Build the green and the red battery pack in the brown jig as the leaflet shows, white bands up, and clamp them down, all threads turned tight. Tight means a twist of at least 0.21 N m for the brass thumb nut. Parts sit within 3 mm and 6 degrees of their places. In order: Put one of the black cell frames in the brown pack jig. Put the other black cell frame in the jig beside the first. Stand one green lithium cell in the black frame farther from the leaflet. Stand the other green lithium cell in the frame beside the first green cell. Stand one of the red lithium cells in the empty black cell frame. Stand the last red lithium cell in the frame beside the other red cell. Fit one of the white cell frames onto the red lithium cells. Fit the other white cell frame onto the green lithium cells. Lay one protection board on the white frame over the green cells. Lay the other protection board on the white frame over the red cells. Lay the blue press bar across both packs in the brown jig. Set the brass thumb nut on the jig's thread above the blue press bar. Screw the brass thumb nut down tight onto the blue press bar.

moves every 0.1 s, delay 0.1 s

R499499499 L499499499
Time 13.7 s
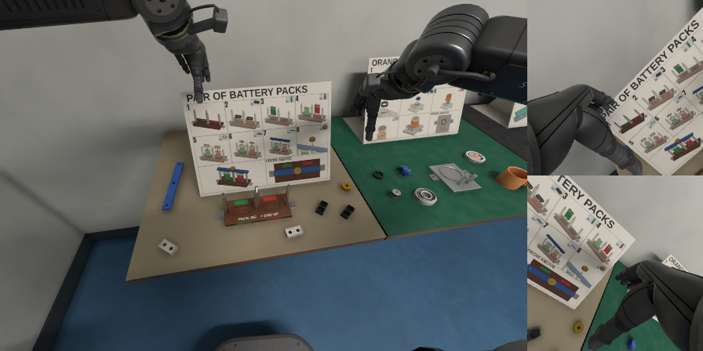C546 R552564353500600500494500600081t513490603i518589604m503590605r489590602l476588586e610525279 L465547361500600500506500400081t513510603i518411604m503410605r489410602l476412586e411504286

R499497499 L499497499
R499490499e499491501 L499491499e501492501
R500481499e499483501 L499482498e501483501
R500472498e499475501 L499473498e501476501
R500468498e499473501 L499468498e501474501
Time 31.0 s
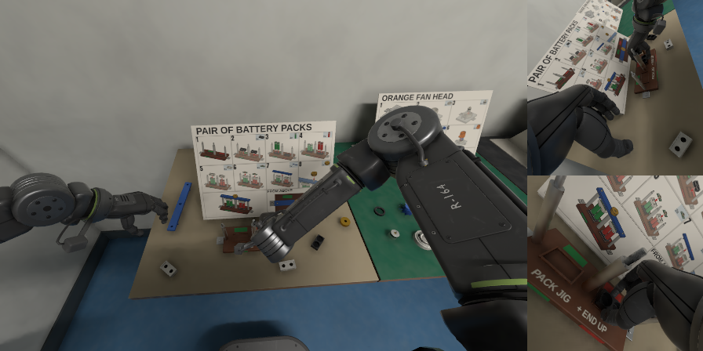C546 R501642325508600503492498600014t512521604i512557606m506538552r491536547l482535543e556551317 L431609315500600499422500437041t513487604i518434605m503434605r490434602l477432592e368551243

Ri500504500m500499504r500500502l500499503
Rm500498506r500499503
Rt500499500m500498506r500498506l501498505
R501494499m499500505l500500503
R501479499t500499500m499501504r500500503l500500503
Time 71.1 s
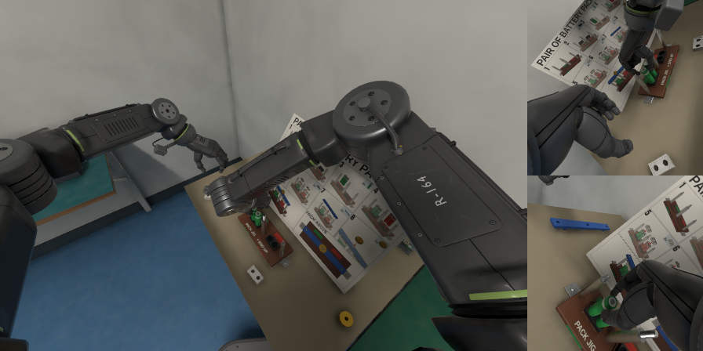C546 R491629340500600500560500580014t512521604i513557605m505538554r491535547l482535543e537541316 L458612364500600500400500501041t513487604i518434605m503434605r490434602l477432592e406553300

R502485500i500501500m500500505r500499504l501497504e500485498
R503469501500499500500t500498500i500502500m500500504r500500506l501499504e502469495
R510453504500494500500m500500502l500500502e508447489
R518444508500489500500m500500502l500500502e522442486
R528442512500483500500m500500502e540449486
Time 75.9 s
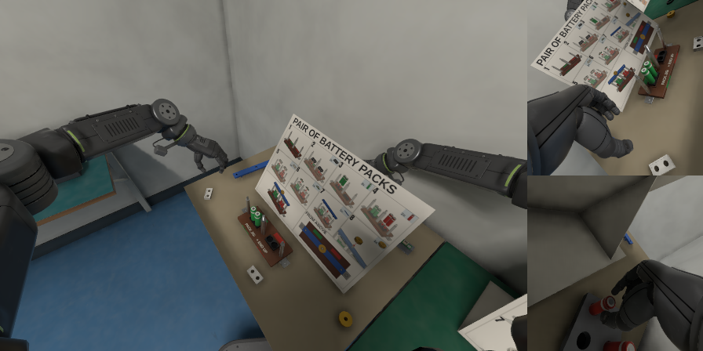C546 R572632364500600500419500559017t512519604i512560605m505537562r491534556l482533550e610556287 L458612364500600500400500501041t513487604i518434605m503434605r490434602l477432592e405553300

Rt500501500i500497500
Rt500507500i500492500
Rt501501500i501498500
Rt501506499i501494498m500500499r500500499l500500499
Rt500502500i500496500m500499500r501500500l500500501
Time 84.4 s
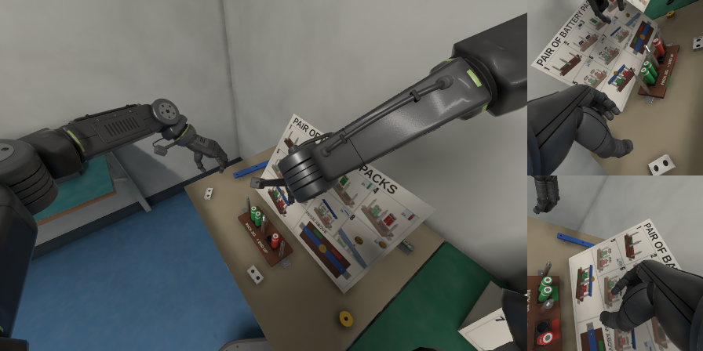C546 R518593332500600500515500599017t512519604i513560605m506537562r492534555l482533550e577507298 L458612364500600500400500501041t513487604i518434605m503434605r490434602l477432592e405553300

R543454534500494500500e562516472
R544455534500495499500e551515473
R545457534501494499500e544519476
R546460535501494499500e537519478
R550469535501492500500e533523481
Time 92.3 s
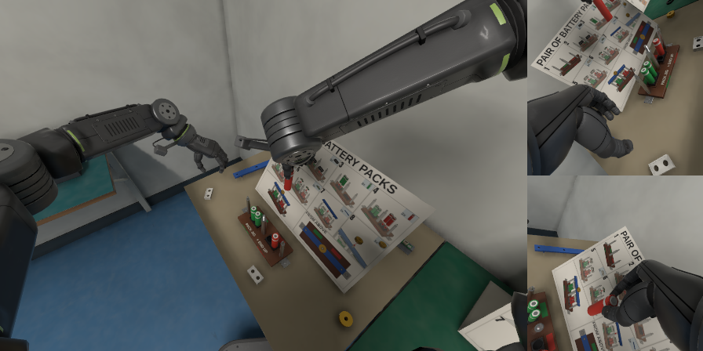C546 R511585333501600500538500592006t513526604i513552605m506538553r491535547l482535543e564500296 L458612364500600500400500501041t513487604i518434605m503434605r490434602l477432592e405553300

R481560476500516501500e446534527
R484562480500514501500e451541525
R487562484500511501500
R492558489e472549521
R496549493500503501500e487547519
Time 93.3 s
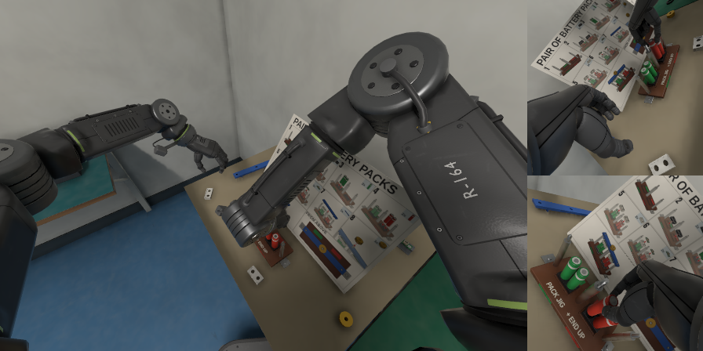C546 R502625322500600500560500580006t513526604i513552605m506538553r491535547l482535543e538527313 L458612364500600500400500501041t513487604i518434605m503434605r490434602l477432592e405553300

hold
hold
R502500500
R503500500
hold
R503499499
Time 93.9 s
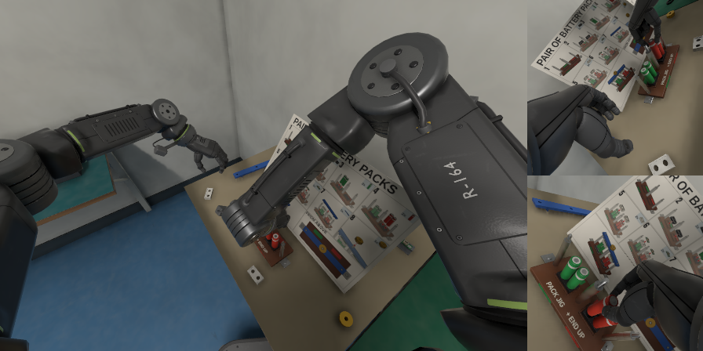C546 R502625322500600500560500580006t513526604i513552605m506538553r491535547l482535543e539527313 L458612364500600500400500501041t513487604i518434605m503434605r490434602l477432592e406553300

R502499499
hold
hold
R501501498
R502503498
R502506498
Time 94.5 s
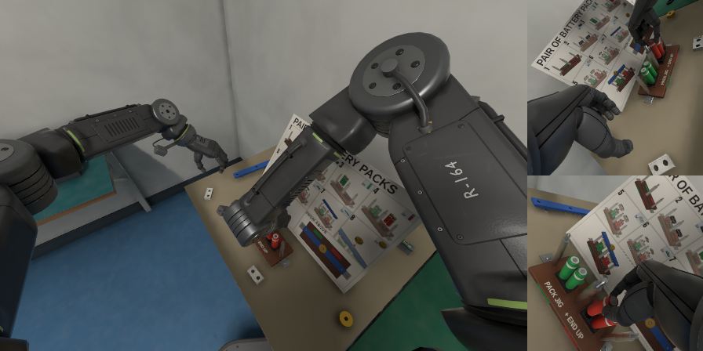C546 R502625322500600500560500580006t513526604i513552605m506538553r491535547l482535543e539527313 L458612364500600500400500501041t513487604i518434605m503434605r490434602l477432592e406553300

R501508498
R501510499t500513496r500501500
R501512499e500515504
R501509499e503513504
hold
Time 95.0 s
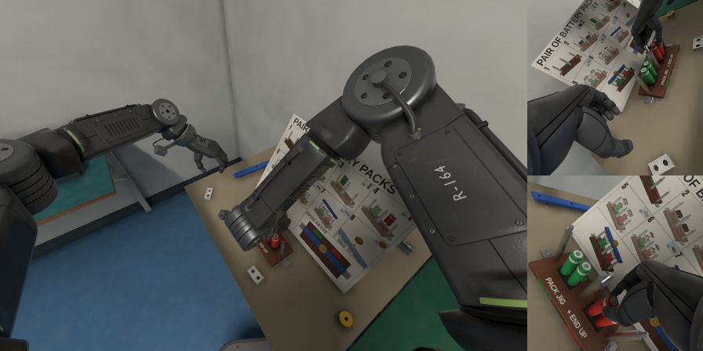C546 R503630322501600500560500580006t512526604i513552605m506538553r491536547l482535543e538532314 L458612364500600500400500501041t513487604i518434605m503434605r490434602l477432592e406553300

hold
hold
hold
Lt500502500i500496501m500504499r500501500
Lt499509501i498489501m500515490r500512495l501505500
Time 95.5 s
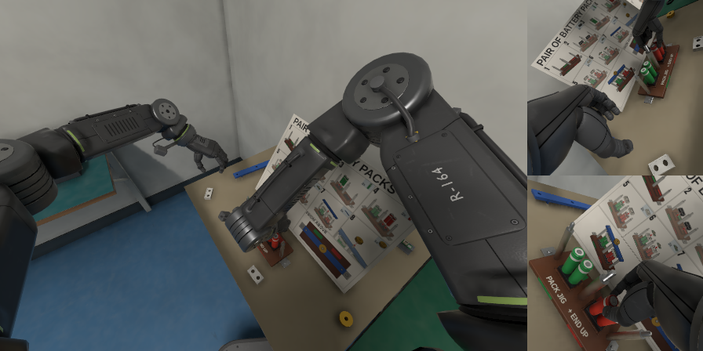C546 R503630322500600500560500580006t512526604i513552605m506538553r491536547l482535543e539532314 L458612364500600500400500501041t513488604i518433605m503435605r490434602l477432592e406553300

Lt499517500i496482500m501525476r501528480l503522493
Lt500520499i496482498m502523463r502529464l506534476
Lm502513469r502518463l504527463
Lm501504486r501505475l502511468
Lt500503499m500501495l500501485
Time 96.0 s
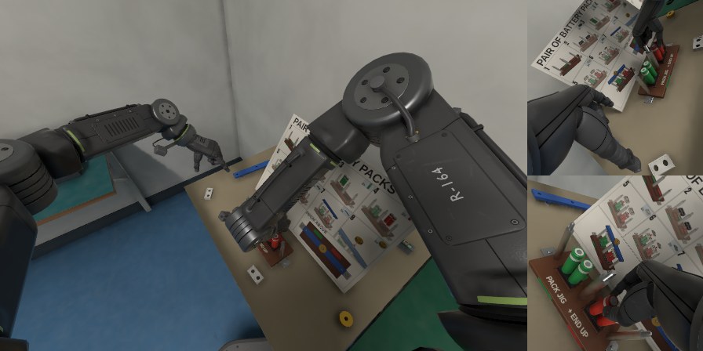C546 R503630322500600500560500580006t512526604i513552605m506538553r491536547l482535543e539532314 L458612364500600500400500501059t512509604i513412604m505463565r492467562l482468561e406553300

Lm500500498r500499497
Lr500500499l501500498
Lr500500499
Lr500500499
Ll500500499
Rt501510497i502491497
Rt500503499i500497499
Rt500499500i500501500
Rt500499500i500501500
Rt500498500i500502500
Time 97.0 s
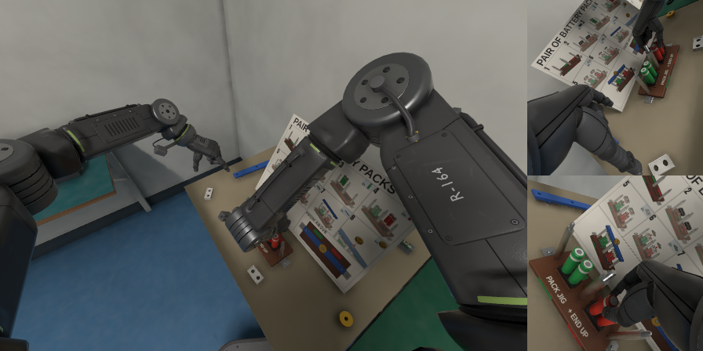C546 R503630322500600500560500580009t512524604i513554605m506538553r491536547l482535543e539532314 L458612364500600500400500501061t512511603i513412604m505464563r492466556l482468551e406553300

Rt500498500i500502500
Rt500497500i500503500
Rt500497500m500499502r500500501l500500501
Ri500502500m500500505r500499504l501498502
Rm499500505r500499503l500498504
R501497499m499500505r500499505l500499503 L498499498500499500500t500492501i499507501
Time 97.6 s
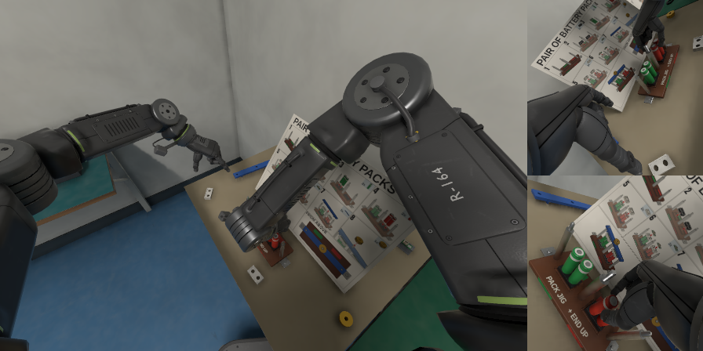C546 R503630322500600500560500580014t512521604i513558605m506538557r491535550l482533545e539532314 L458612364500600500400500501061t512511603i513412604m505464563r492466556l482468551e406553300

R500485499t501499500m500499504r500499504 L486501494500495500500t500486501i499512501
R497471497500498500500t501496500i500503500m500499503r500499504l500501503e502475493 L470504489500490500500t500484501i499515501
R486463493500493500500t501494500i500505500m500500503r500500502e496468489 L454506483500486500500t500486500i500513500
R474464487501487500500t500495500l500500501e491471489 L443507480500483500500t500487500i500512500
R465474483500482500500m500500501r500500501l500500501e491490495 L438508478500481500500t500496500i500503500m500500499l500499499
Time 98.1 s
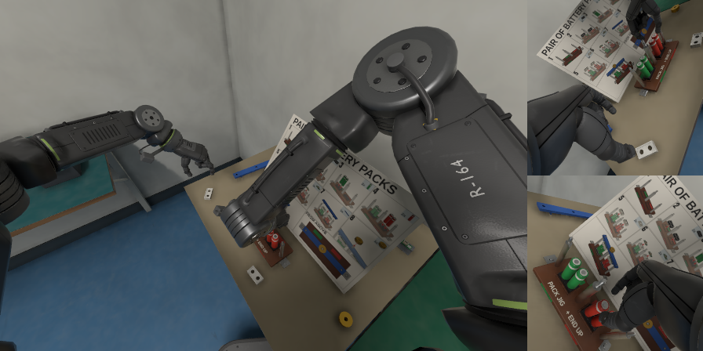C546 R498619320500600500554500584021t513516604i513562605m505537562r492534555l482534549e538523311 L445614359500600500401500486030t512490604i512432605m505464563r492466556l482468551e394553292

R462484483500479500500e490506500 L437509479500480500500t501491500i501507500m500500498r500500498
R465492485500481500500e491511503 L438509479500480500500t500498500i500503500m499500500r500499500
R472495487500484501500l501499501e490509501 L440508480500481500500t500501500i500501500m500500501r500500501
R483497491500490501500 L445507481499483501500t500496499i500506499m500499500r500500501
L455506483499486501500t500499500i500501500m501500500
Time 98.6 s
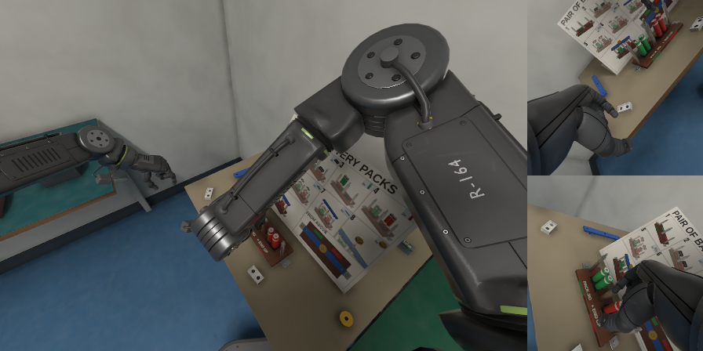C546 R485615314500600500531500595023t513515604i513563605m505537562r492534556l482533550e534525311 L419618351500600501409500459023t513486604i513437605m505463562r492466556l482467550e380553275

R498499498 L472503489500491501500
L487501494500495500500m500500501
Li500499500
Li500499500
hold
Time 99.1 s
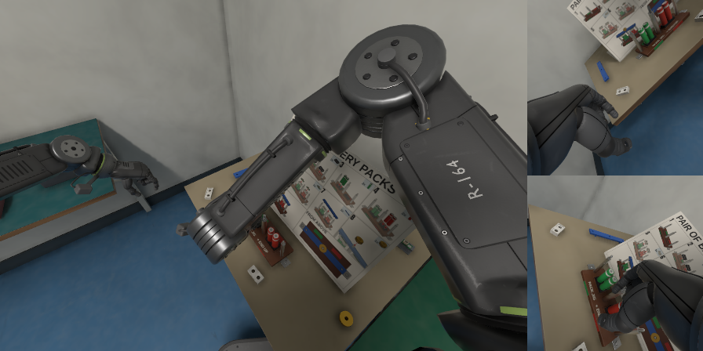C546 R484615314500600500530500595023t513515604i513563605m505537562r492534556l482533550e534525311 L411619349500600500413500451022t513485604i513437605m505463563r492466556l482467550e377553270

L501499499
hold
L502499499
L503499500
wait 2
L502498499
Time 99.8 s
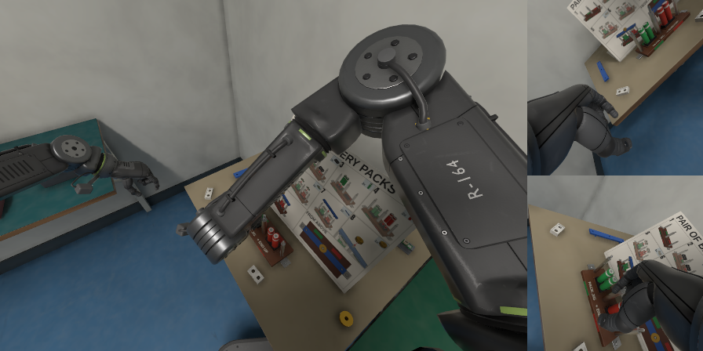C546 R484615314500600500530500595023t513515604i513563605m505537562r492534556l482533550e534525311 L411619349500600500413500451022t513485604i513437605m505463563r492466556l482467550e377553270

hold
hold
hold
B499502497
B497507487
B494514473
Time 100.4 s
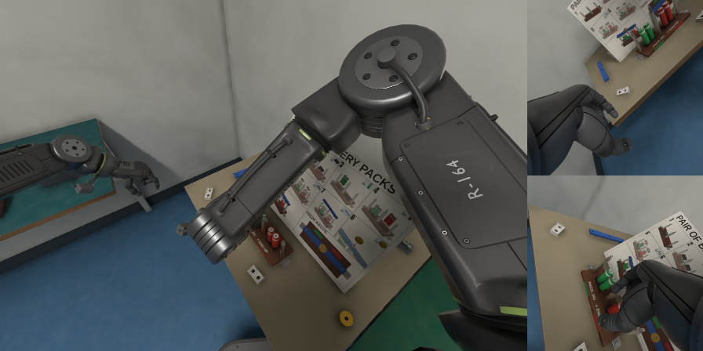C546 R484615314500600500530500595023t513515604i513563605m505537562r492534556l482533550e533525311 L411619349500600500413500451022t513485604i513437605m505463563r492466556l482467550e376553271

B491521459
B489528447
B488534437
B486538429
B485540425
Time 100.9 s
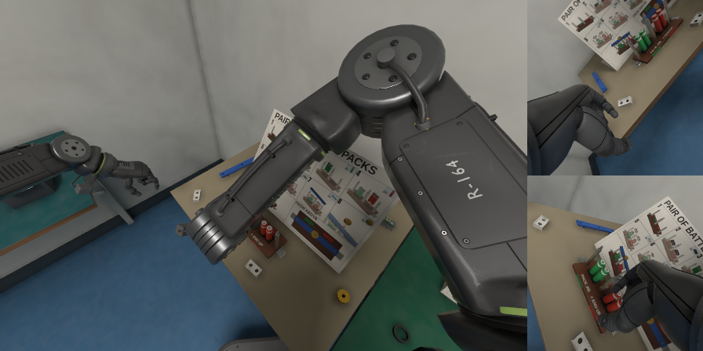C546 R484615314500600500530500595023t513515604i513563605m505537562r492534556l482533550e533525311 L411618349500600500413500451022t513485604i513437605m505463563r492466556l482467550e376553270

B485541424
B486540425
B486537429
B488533437
B489528448
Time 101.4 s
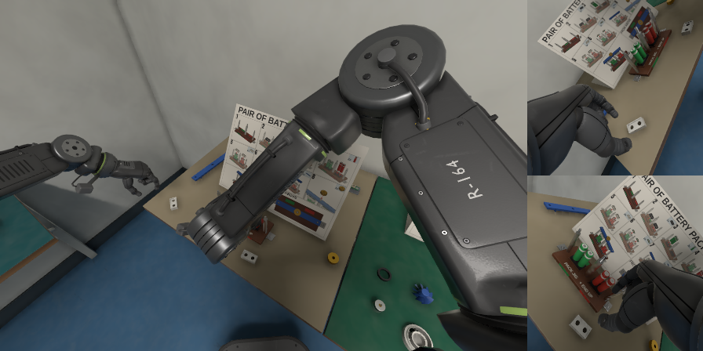C546 R484615314500600500530500595023t513515604i513563605m505537562r492534556l482533550e534525310 L412619349500600500413500451022t513485604i513437605m505463563r492466556l482467550e377553272

B492521460
B494514473
L502499499 B497506488
hold
hold
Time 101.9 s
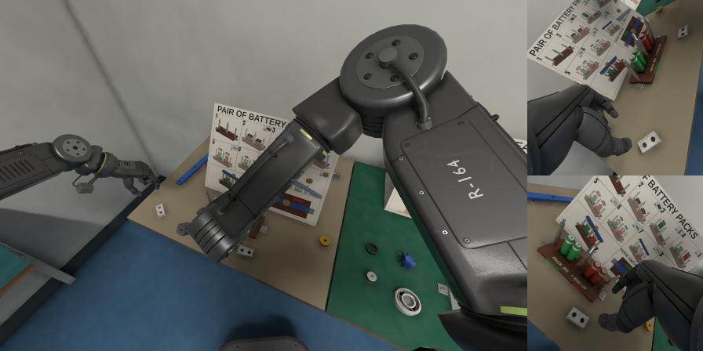C546 R485615314500600500530500595023t513515604i513563605m505537562r492534556l482533550e535525312 L412619349500600500413500451022t513485604i513437605m505463563r492466556l482467550e378553271

hold
hold
hold
hold
hold
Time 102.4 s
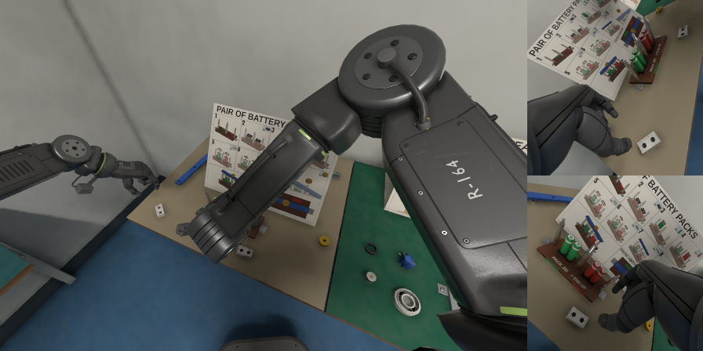C546 R484615314500600500530500595023t513515604i513563605m505537562r492534556l482533550e534525311 L412619349500600500413500451022t513485604i513437605m505463563r492466556l482467550e377553270

R501513499 L501510499
R501527499 L500522499
R500543499e489539508 L499535499
R500550499e492545509 L498541500500501500500
R500548499e493545507 L499540499
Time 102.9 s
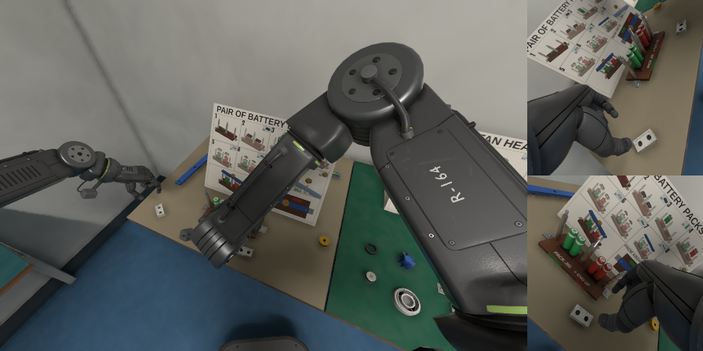C546 R484622314500600500530500595023t513515604i513563605m505537562r492534556l482533550e531531313 L411625349500600500413500451022t513485604i513437605m505463563r492466556l482467550e378556271

R501540499e494537504 L500533499
R501525498 L501520499
L501509499501500501500
hold
R501500499
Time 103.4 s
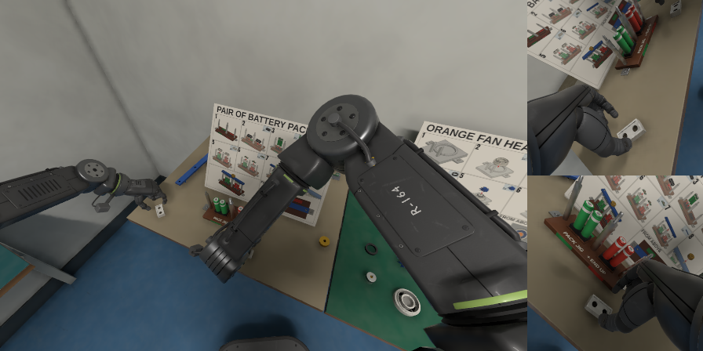C546 R484638314500600500530500595023t513515604i513563605m505537562r492534556l482533550e529545314 L411638349500600500412500452022t513485604i513437605m505463563r492466556l482467550e380562274

hold
hold
R501507500 L501506499
R501515500 L500513499
R501521499e499522501 L500519499
R501520499e501522501 L500519499e505509504
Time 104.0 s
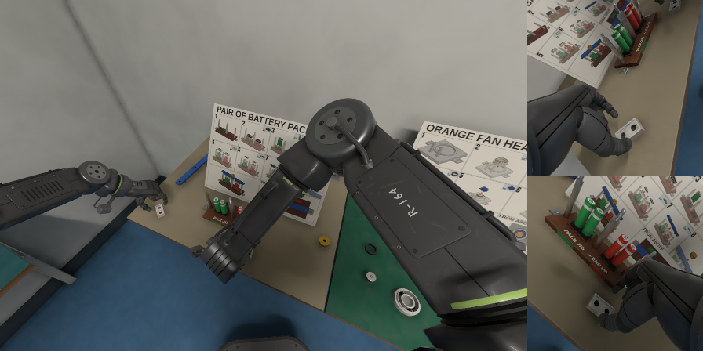C546 R484641314500600500530500595023t513515604i513563605m505537562r492534556l482533550e528549315 L411641349500600500412500452022t513485604i513437605m505463563r492466556l482467550e381564275

R501514499 L501513499
hold
hold
Rt500503500i500498500 Lt500497500i500503500
Rt500508500i500492500 Lt500492500i500508500
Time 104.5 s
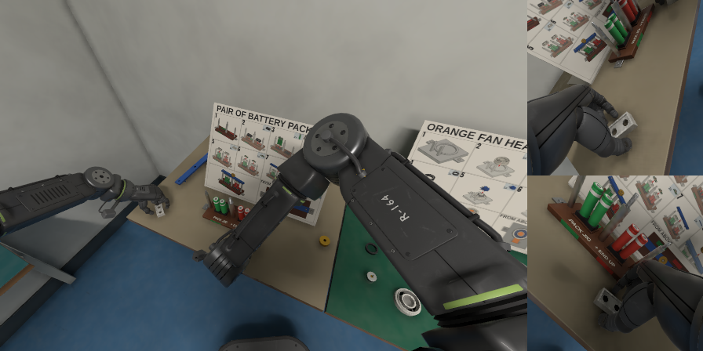C546 R484645314500600500530500595023t513515604i513563605m505537562r492534556l482533550e529552315 L411645349500600500412500452022t513485604i513437605m505463563r492466556l482467550e382565276

Rt500505500i500495500 Lt500496500i500506500
Rt500505499i500495499m500500499r500500499l500500499 Lt500494499i500506499m500500499r500500499
Rt500501500i500499500m500500501l501500500 Lt500499500i500502500r499500500
Rt500503500i500497500m500500501l500500501 Lt500497500i500504500r499500500
Rl500500501
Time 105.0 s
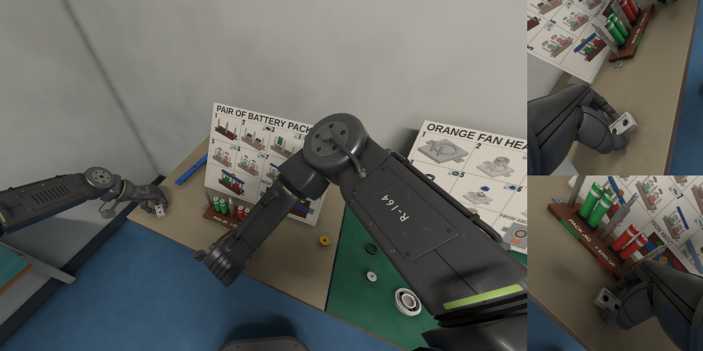C546 R484645314500600500530500595012t513522604i513557605m505537562r492534555l482533550e529552315 L411645349500600500412500452012t513478604i513444605m505463562r492466555l482467550e382565276

Rt500503500i500496500 Lt500496500i500502500m500500501r501500500
Rt500501500i500499500 Li500504499
Rt500506499i501494499m500500498l500500499 Lt500492498i501509497m500500498r500500498l500500498
Rt501511497i502489497m500500497r500500497l500500498 Lt501488496i502514495
Rt501512496i502488496l501500498 Li502513496m500500497r500500497l501500498
R501497499t501514496i501487496m500500497l501500498 L501497499t501486496m500500497l501500498
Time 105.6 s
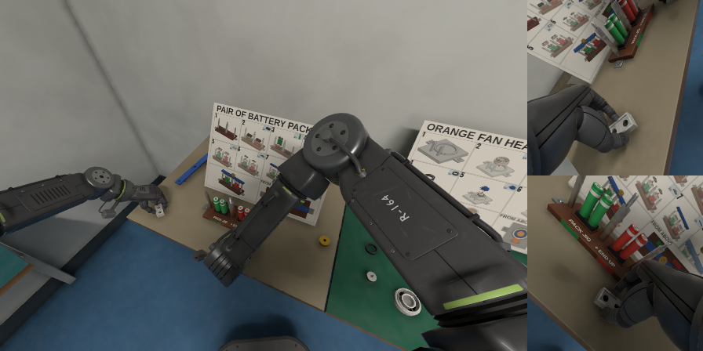C546 R484645314500600500530500595009t513524604i514554605m505537560r492534553l482533549e529552315 L411645349500600500412500452009t513477604i513447605m506463560r492466553l482467548e382565276

R501487500r500500498l501500498e501489500 L502483501500501500500r500500498e500500501
R500475503m500500497r500500498e502478500 L503467504500503500500m500500497r500500498l500500498e498487500
R496463512500503501500t501513497r500500498l500500498e505470500 L506451510500508500500e501481506
R493458521500505500500e508469500 L509443517500513500500i502513496m500500497r500500498l500500498e507479516
R493456531500506500500m500500497r500500498l500500498 L511439522500516500500e513481522
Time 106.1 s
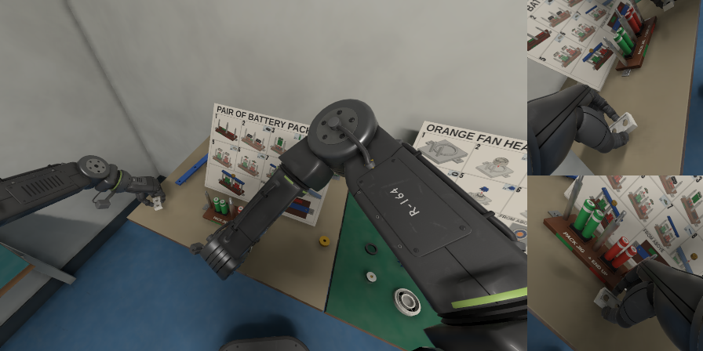C546 R483635318500600500533500595008t513525604i513554605m506537557r492533550l482533546e531544315 L412631352500600500409500459009t513476604i513446605m506463556r492467550l482467545e381560277

R494459537500506500500 L511439524500517500500m500500498r500499498l500499498e518480527
R499464543500505500500e516483501 L510445521500515500500
R503471544500504500500m500501498r500501499l500501499e518490502 L509453517500513500500m500499498
R506487537500503500500 L506470510
R506502526 L504485504r500499499l500499499
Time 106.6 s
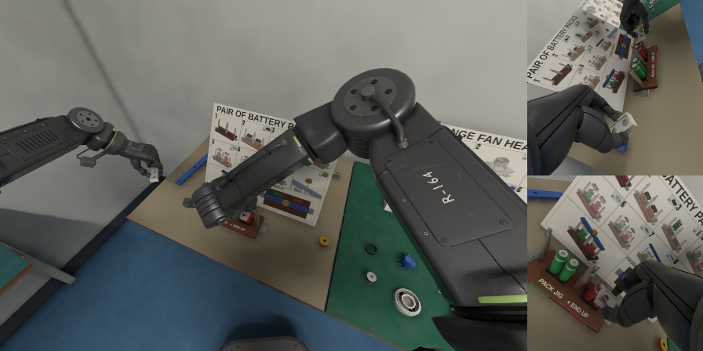C546 R482622333500600499539501592009t513525604i513554605m506537553r492534549l482534544e535537315 L415611360500600500403500478009t513476604i513446605m506462553r492466548l482466543e387553284

R503508513501501500500
Rr500501499l500501499
hold
L501499498r499499499
hold
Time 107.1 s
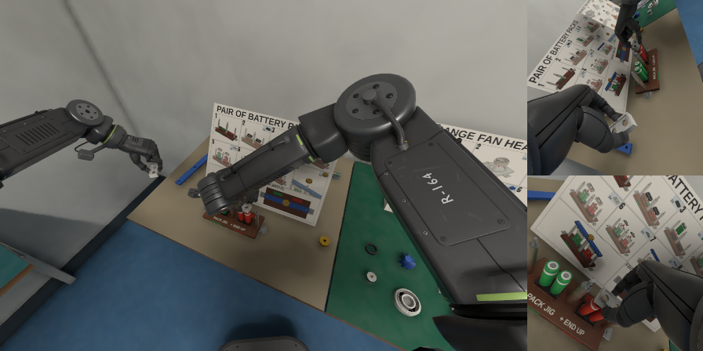C546 R482623338500600500540500592009t513525604i513554605m506538553r492535547l482535543e537539315 L416609361500600500402500479009t513476604i513446605m506462553r492465547l482465542e388552286

Rr499501499
R502501499 L501499499
R502503499500498501500
R502505499
R502506499500498500500
R501506499
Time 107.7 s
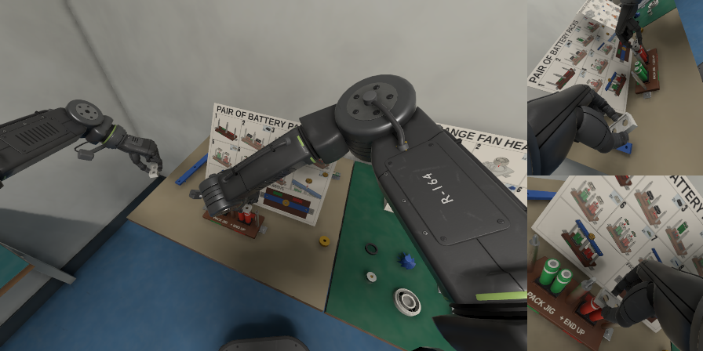C546 R483625338500600500539500592009t513525604i513554605m506538553r491536547l482535543e538540316 L416609361500600500402500479009t513476604i513446605m506462553r491464547l482465542e388552286

R501505499500499500500
R501505499
R501505499
R501505499
hold
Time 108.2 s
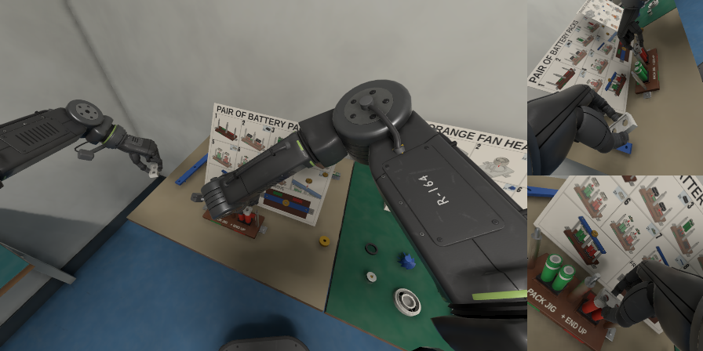C546 R483627338500600500538500593009t513525604i513554605m506538553r491536547l482535543e537541316 L416609361500600500402500479009t513476604i513446605m506462553r491464547l482465542e388552286

hold
hold
Rt500510497i502489497
Rt500504499i501496499
Rt500499500i500501500
Rt500499500
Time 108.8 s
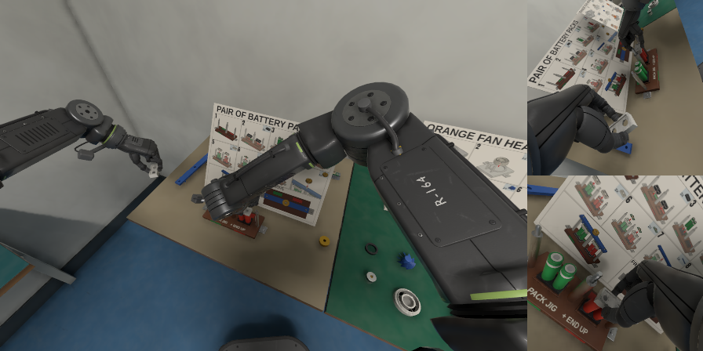C546 R483628338500600500538500593009t513524604i513554605m506538553r491536547l482535543e537542316 L416609361500600500402500479009t513476604i513446605m506462553r491464547l482465542e388552286

Rt500498500i500502500
Rt500498500i500502500
Rt500495500i500505500m500500501r500500501l500500501
Ri500504500m500499505r500499503
Rm500500505r501497504l501498504
Rm500500505r500499505l500499503
